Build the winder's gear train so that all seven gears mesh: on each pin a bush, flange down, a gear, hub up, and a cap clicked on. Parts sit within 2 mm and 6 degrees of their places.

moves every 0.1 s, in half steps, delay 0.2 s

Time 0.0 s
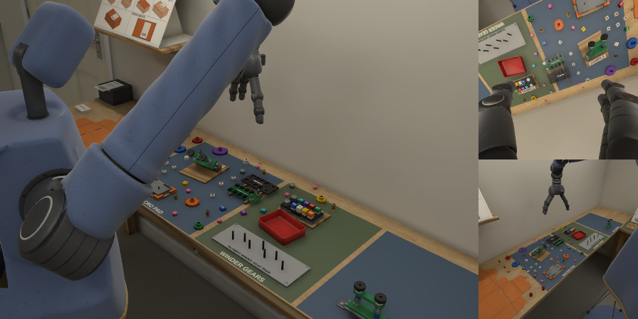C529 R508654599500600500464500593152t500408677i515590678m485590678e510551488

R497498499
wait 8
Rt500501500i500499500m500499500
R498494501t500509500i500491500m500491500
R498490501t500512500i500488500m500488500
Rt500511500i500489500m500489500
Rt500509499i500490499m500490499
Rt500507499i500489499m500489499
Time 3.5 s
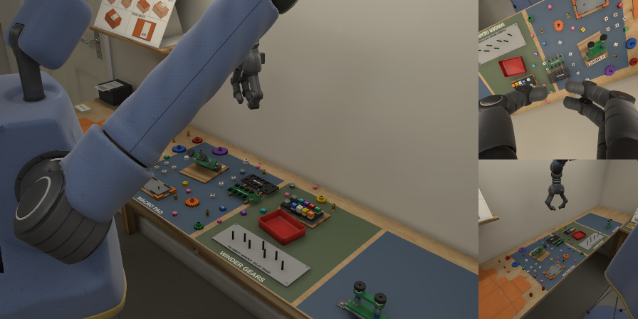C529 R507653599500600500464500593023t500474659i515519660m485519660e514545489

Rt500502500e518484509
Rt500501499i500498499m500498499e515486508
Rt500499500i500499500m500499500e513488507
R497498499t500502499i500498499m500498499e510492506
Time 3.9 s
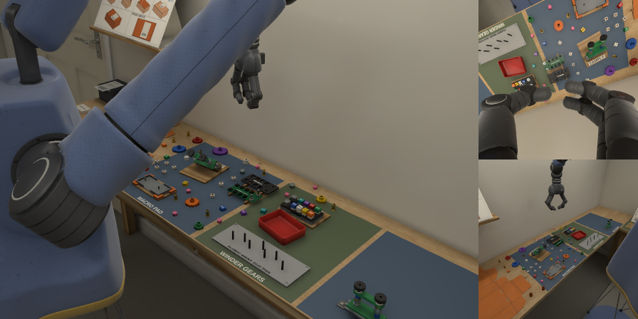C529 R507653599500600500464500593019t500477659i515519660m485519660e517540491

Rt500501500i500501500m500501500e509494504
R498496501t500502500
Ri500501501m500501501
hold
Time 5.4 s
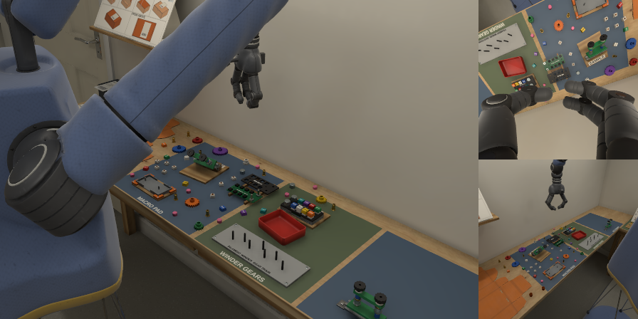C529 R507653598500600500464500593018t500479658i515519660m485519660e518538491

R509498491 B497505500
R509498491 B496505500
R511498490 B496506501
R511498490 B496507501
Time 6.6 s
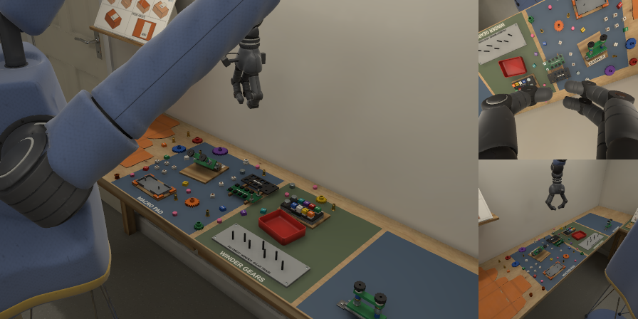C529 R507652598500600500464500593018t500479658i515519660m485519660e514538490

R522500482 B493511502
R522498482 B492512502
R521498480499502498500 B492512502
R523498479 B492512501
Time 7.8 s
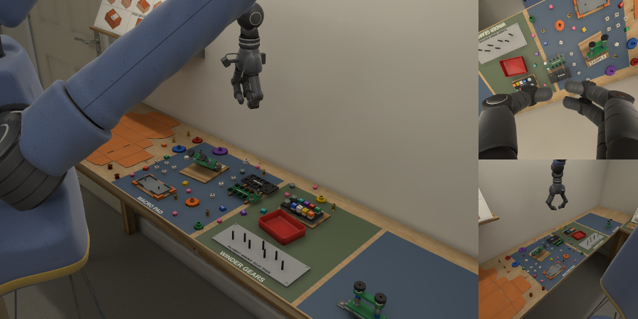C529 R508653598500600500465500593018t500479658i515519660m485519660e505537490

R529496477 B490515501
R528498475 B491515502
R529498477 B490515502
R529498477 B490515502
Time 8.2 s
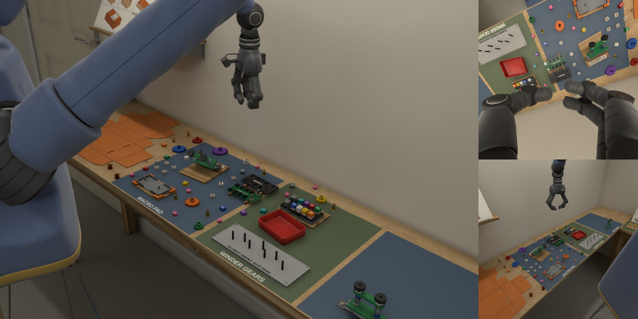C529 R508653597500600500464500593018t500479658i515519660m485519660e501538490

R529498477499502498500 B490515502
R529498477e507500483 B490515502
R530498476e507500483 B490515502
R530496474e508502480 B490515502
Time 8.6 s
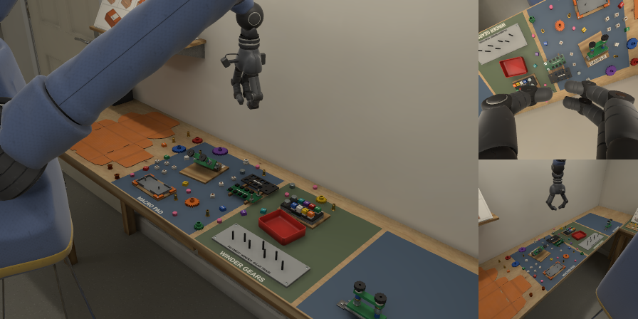C529 R508653597500600500465500594018t500479658i515519660m485519660e496538490

R530498474e508504480 B490515502
R529498477500502500500e509504482 B490515502
R527498478e508504485 B491515502
R529498477 B491515502
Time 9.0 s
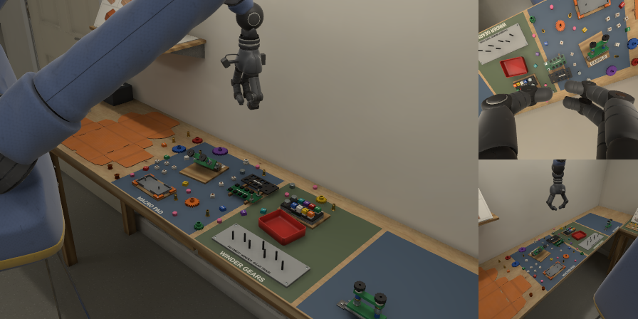C529 R508653597500600500465500594018t500479658i515519660m485519660e492537490

R529498477 B490514501
R529496477 B490514501
R526496476 B491514502
R525498479 B491514502
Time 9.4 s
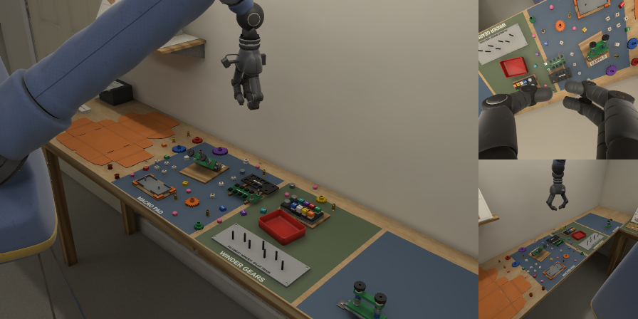C529 R508653596500600500465500594018t500479658i515519660m485519660e487538490

R526500480500502500500 B491514502
R525498479 B491514502
R525496479e502500490 B492513501
R523498479 B492512501
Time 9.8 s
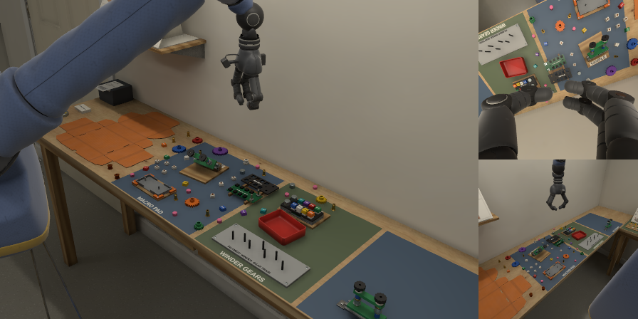C529 R508653597500600500465500594018t500479658i515519660m485519660e483539491

R523498479 B492512502
R523498479 B492512502
R521496483 B492512501
R520498486499502498500 B493511501
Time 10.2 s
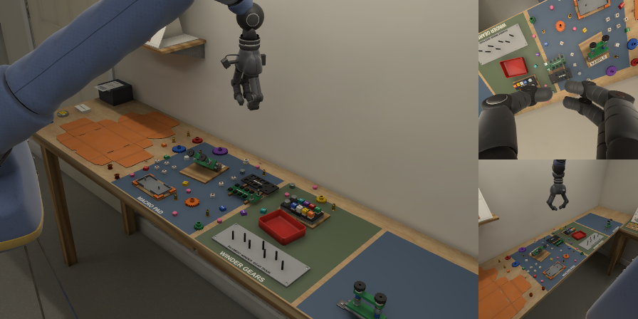C529 R508653596500600500464500593018t500479658i515519660m485519660e478538492

R519498484 B493511501
R519498484 B493510501
R519498484 B493510501
R515496486 B494509502
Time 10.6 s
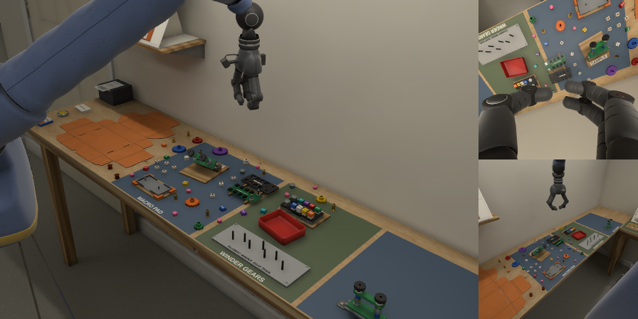C529 R508653596500600500465500594018t500479658i515519660m485519660e474539493

R515498486 B495509501
R514498488 B495508501
R514498488 B495508501
R511496490e500500500 B495507501
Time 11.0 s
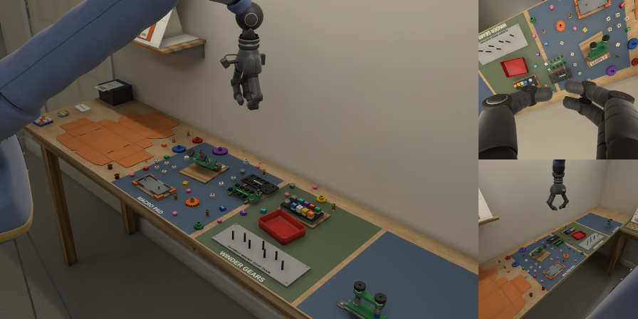C529 R508653596500600500465500594018t500479658i515519660m485519660e471539494

R509496491500502500500 B496506501
R509496491 B496506501
R509498491 B496505500
R505498493 B497505500
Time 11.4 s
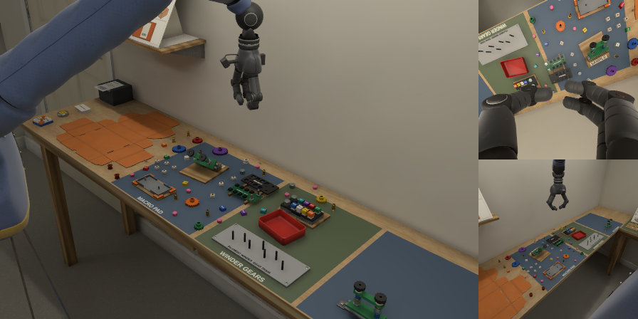C529 R508653596500600500465500594018t500479658i515519660m485519660e469539495

R504498494 B498504501
R504498496 B498503501
R504498498 B498503500
R501496497
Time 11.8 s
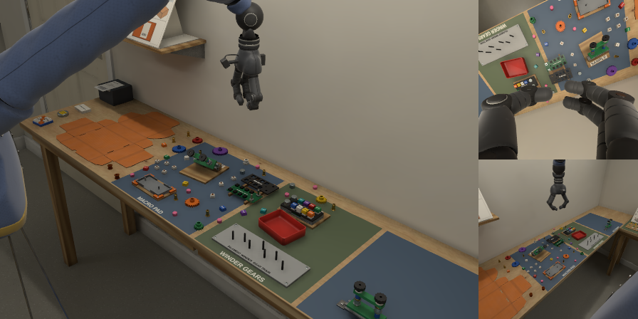C529 R508653596500600500465500594018t500479658i515519660m485519660e467539495

R499496498 B499502500
R499498498
hold
hold
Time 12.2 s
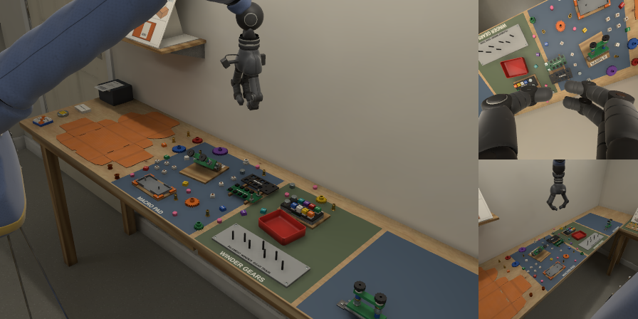C529 R508653596500600500465500594018t500479658i515519660m485519660e467539495

R487510518
R474522538
R463536556
R455544567
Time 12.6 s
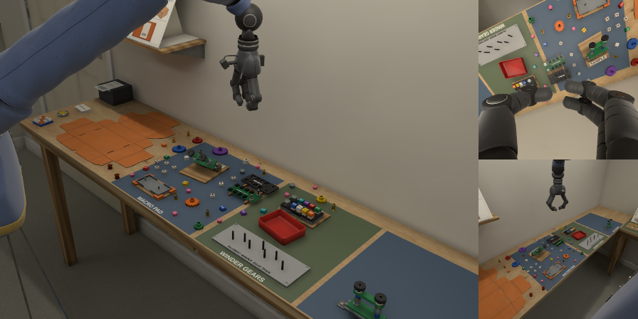C529 R505655599500600500465500594018t500479658i515519660m485519660e467541498

R447556578e508536570
R443560587e504538581
R442564589500498500500e503546586
R440566590502492499500e500548585
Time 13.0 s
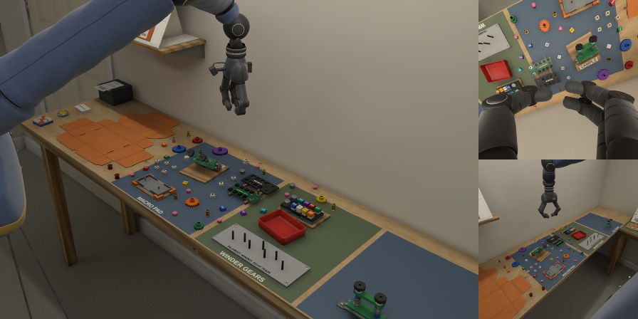C529 R495667615500600499465500594018t500479658i515519660m485519660e468547513

R440570590502478499500e493546589
R443570587502462499500e485540590
R443570587502448499500
R444572584502440499500
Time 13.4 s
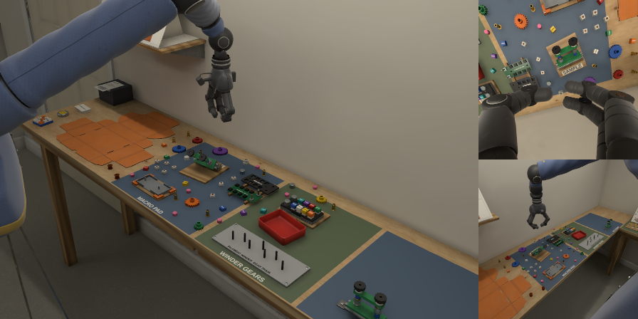C529 R484682634500600499451500587018t500479658i515519660m485519660e466555532

R445576583502430499500
R446582580502426499500e462542595
R452584573502436499500e473560585
R458586563502450499500e496590564
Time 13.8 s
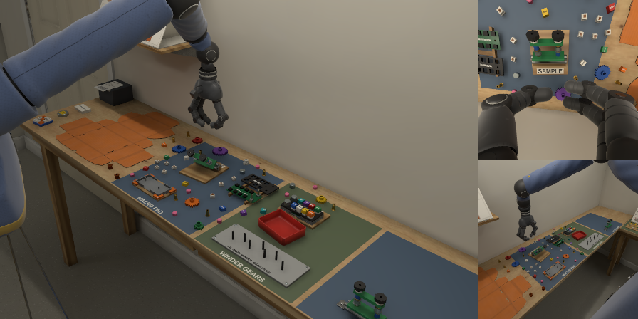C529 R473699652500600499416500554018t500479658i515519660m485519660e459563552

R470584542502472499500e513602540
R484578521502490499500
R493560508
R496542502
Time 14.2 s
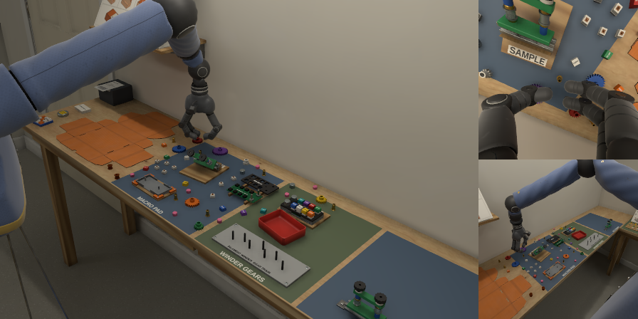C529 R466719662500600500406500533018t500479658i515519660m485519660e459581562

R497522499
hold
hold
hold
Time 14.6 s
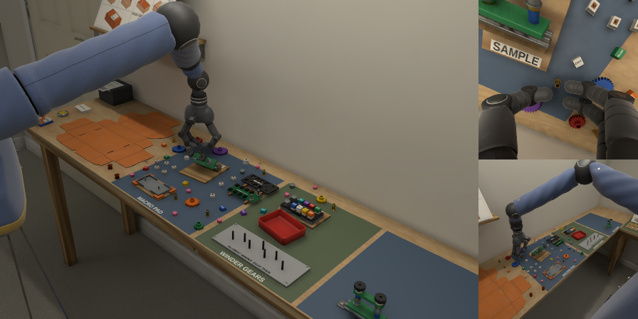C529 R466723662500600500406500533018t500479658i515519660m485519660e460585564

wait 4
R497510499t500501500i500499500m500499500
R499522498t500502499i500498499m500498499e507534505
R499528498t500505501i500495500m500495500e509540504
R499524498i500495500m500495500
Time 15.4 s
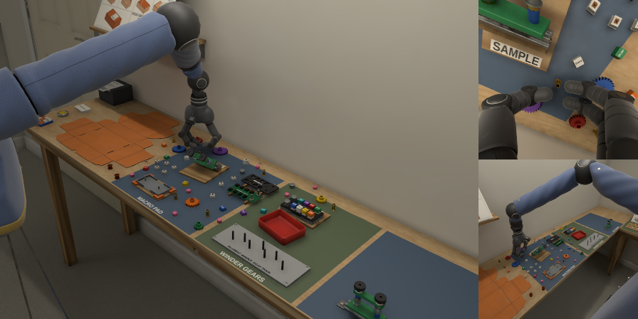C529 R466725662500600500406500533017t500480658i515519660m485519660e460588564

R496514500i500495500m500495500
Rt500504500i500495500m500495500
R498496501t500504500i500495500m500495500
Rt500504499i500495500m500495500
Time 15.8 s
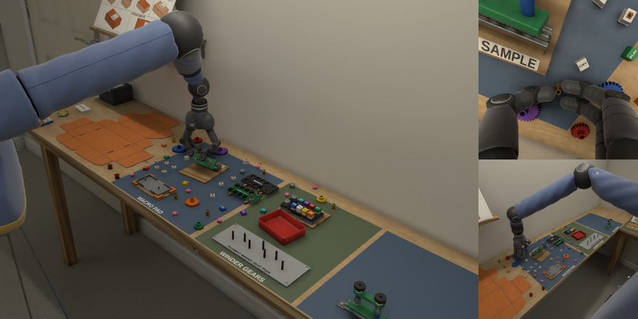C529 R466729662500600500406500533007t500484659i515513660m485513660e461591564

Rt500500499i500499500m500499500
Rt500501498i500498498m500500499
Rm500500499
R497496499t500503498i500497498m500499499
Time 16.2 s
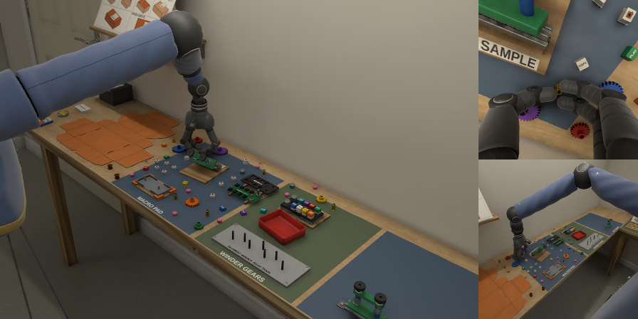C529 R466729662500600500406500533002t500486659i515511661m485509660e461591564

R497486499t500503499
R498478501
R498482501t500502500
hold
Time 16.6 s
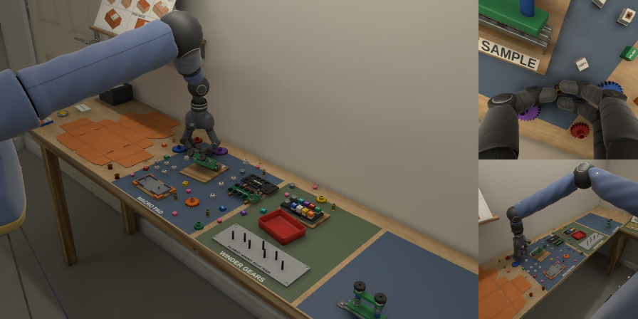C529 R466727662500600500406500533000t500487658i515511660m485509659e461589563

hold
R497478499
R497454499
R499428498
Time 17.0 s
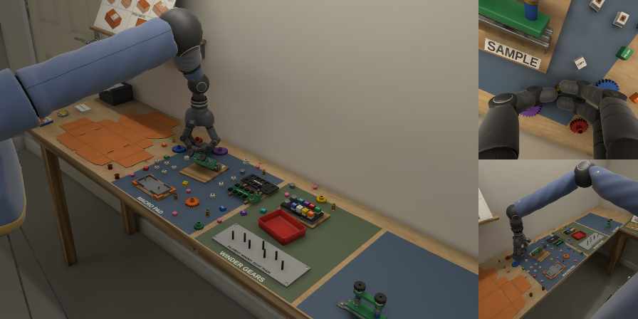C529 R466726662500600500406500533000t500487659i515511660m485509659e461588563

R502414490e493446486
R507402470
R512400447498500501500
R518416420
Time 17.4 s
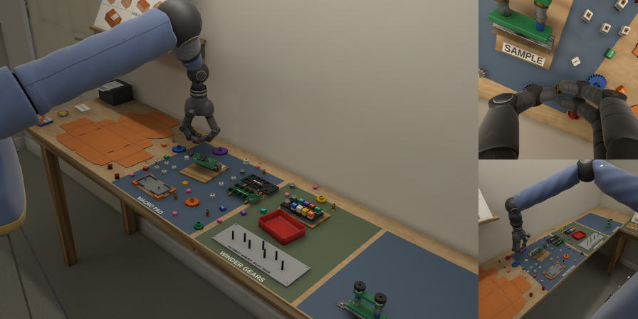C529 R467708659501600500406500533000t500487659i515511660m485509659e461576557

R522438397497500504500e530448413
R523462386496500504500
R522478379494500505500
R523492377
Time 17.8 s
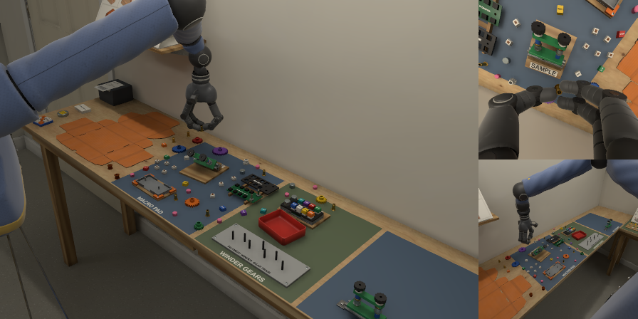C529 R470695643500600500406500533000t500487659i515511660m485509659e467564538

R523502377495500503500e532488403
R522510377495500503500e528492408
R522514379495500503500e526498409
R522518379496500504500e525504407
